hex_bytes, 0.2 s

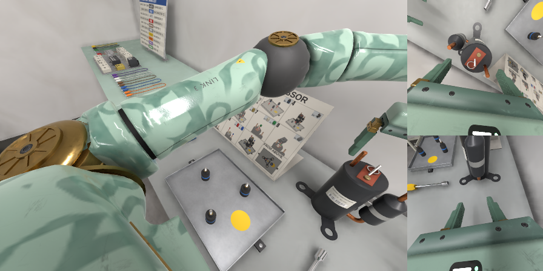R 508 410 50, -51 62 59, 73 -4 68, 52. L 398 280 219, 0 100 1, -84 -1 54, 103. Base. Head 54 43. Camera 521, 0 68 73, 100 0 0

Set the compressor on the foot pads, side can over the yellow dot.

84481E89479289989686C800800800800800800103800800800800800
